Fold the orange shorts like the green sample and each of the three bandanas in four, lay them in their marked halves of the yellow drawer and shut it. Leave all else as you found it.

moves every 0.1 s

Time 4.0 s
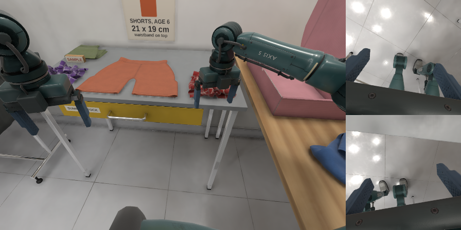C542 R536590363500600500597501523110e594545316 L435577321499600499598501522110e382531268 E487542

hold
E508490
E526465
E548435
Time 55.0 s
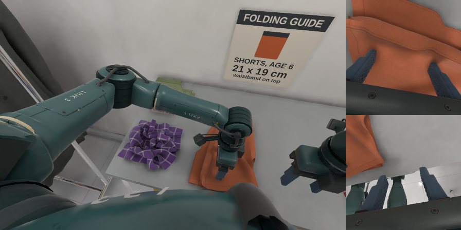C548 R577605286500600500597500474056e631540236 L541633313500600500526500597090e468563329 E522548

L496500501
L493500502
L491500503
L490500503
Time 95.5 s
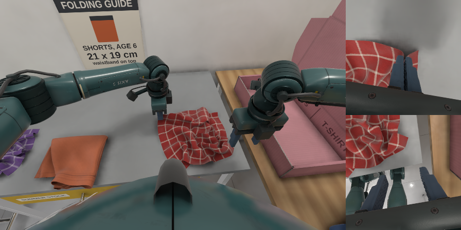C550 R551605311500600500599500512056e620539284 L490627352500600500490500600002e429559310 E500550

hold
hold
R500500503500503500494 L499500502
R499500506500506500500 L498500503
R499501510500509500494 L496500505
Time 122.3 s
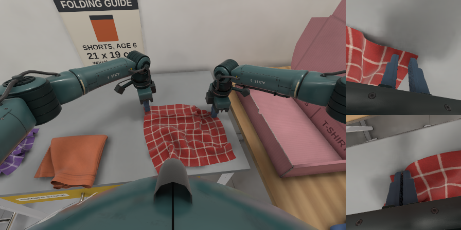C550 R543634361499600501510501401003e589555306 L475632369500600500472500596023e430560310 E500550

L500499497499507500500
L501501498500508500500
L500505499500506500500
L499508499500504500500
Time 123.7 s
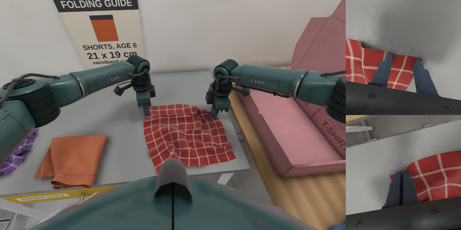C550 R543634361499600501510501401003e589555306 L475635368500600500483500599036e430561310 E500550

hold
hold
L500504500
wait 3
L500504500500500500497
L500504500500500500508
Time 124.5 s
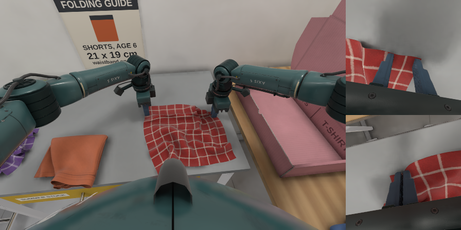C550 R543634361499600501510501401003e589555306 L475635368500600500483500599033e430561310 E500550

L500504500500500500497
hold
hold
L500504501500500500497
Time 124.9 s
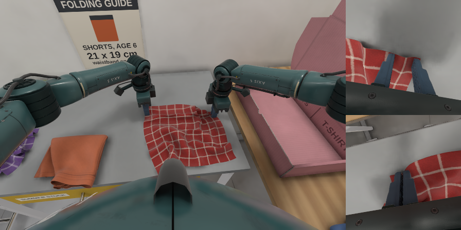C550 R543634361499600501510501401003e589555306 L475635368500600500484500599028e430562310 E500550

hold
L499504500500500500497
hold
L499504500500500501497
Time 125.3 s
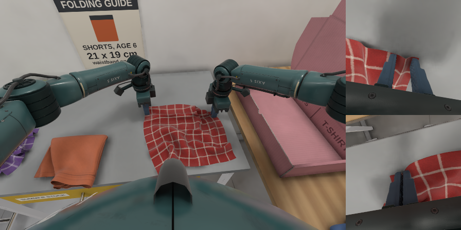C550 R543634361499600501510501401003e589555306 L475635368500600500484500599023e430562310 E500550

hold
L499504501500500500497
hold
L499504500500499500497
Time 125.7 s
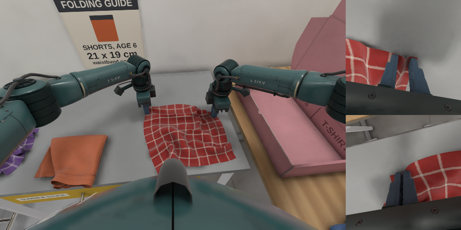C550 R543634361499600501510501401003e589555306 L475635368500600500484500599017e430561310 E500550

hold
L499505500500500500497
hold
L499504500500500500497
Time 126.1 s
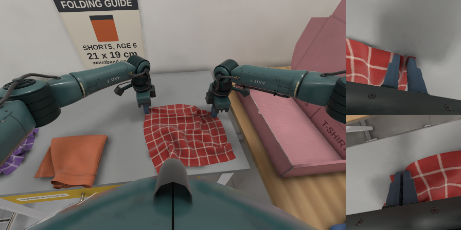C550 R543634361499600501510501401003e589555306 L475635368500600500484500599011e430562310 E500550

hold
L499504501500500501497
hold
L499504500499500500497
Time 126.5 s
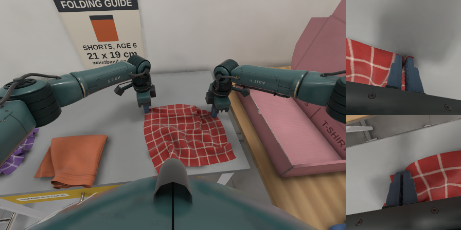C550 R543634361499600501510501401003e589555306 L475635368500600500484500599003e430561310 E500550

hold
hold
hold
L500505500
hold
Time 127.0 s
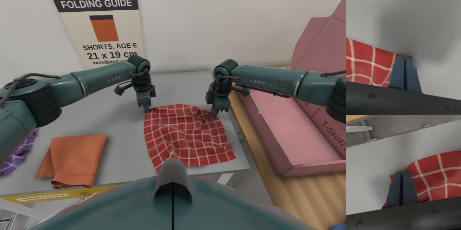C550 R543634361499600501510501401003e589555306 L475635368500600499484500599002e431561310 E500550

L499504500
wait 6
R501504501499500499538
R500504505
R500503509
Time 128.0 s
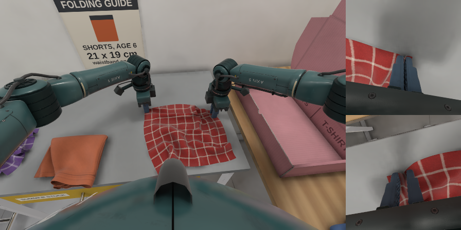C550 R542634362500600500510500401018e588555307 L475635368500600499484501599002e431561310 E500550

R500503510
R500503509
R499503509
R499503508
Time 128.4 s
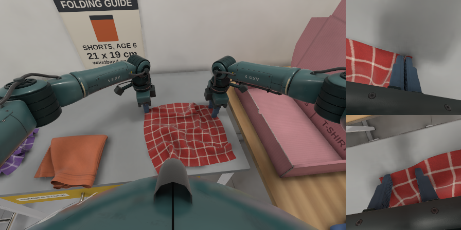C550 R542634366500600500510500401040e585556308 L475635368500600499484501599002e430561310 E500550

R500503504
hold
hold
hold
R500495501500500500494
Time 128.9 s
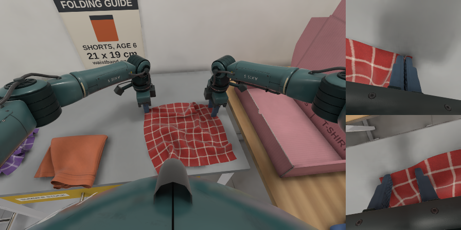C550 R542634367500600500510500401040e584556308 L475635368500600499484501599002e431561310 E500550

R500491503
R500490507
R500494510
R499497508
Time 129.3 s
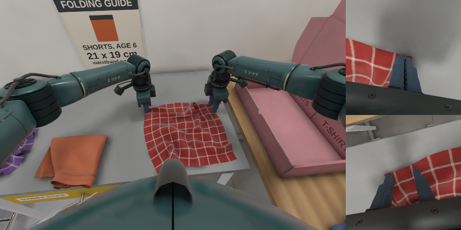C550 R542630369500600500510500401034e582554309 L475635368500600499484501599002e430561310 E500550

hold
R500500501
hold
R500501501500500500503
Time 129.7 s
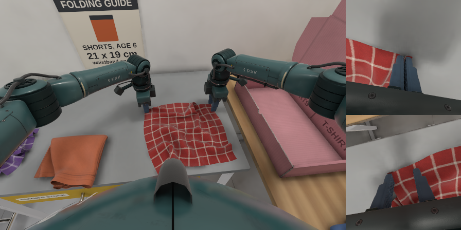C550 R542630370500600500511500401036e581554309 L475635368500600499484501599002e430561310 E500550

R499504501
R498506501
R498507501
R497507501
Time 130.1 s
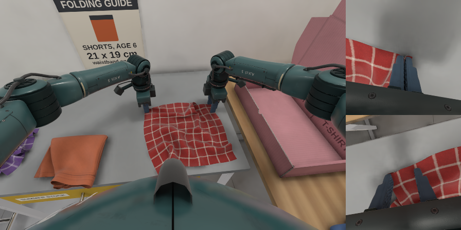C550 R541632370500600500510500401037e580555310 L475635368500600499484501599002e430561310 E500550

hold
hold
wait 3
R500502500
R500503500
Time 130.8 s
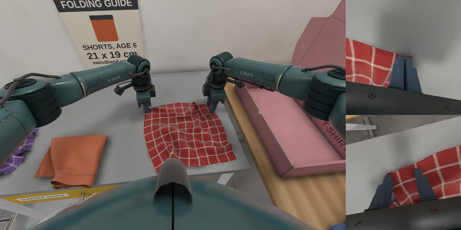C550 R541633370500600500511500401037e580556310 L475635368500600499484501599002e430561310 E500550

R500504500
R500504501
R500504501
R500505500
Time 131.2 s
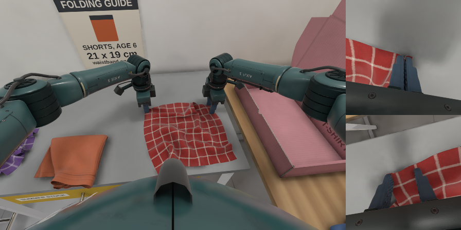C550 R541634370500600500510500401037e579557310 L475635368500600499484501599002e431561310 E500550

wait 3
R500504500
hold
hold
R500504500500500500497
hold
R500505500499500500497
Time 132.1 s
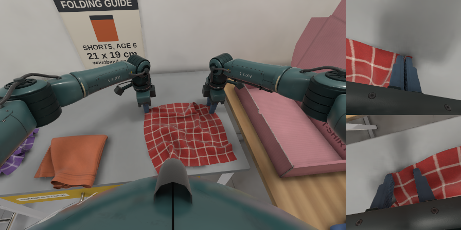C550 R541634371500600501510501401035e579557310 L475635368500600499484501599002e431561310 E500550

hold
R500504499500500500497
hold
R500505499499500500497
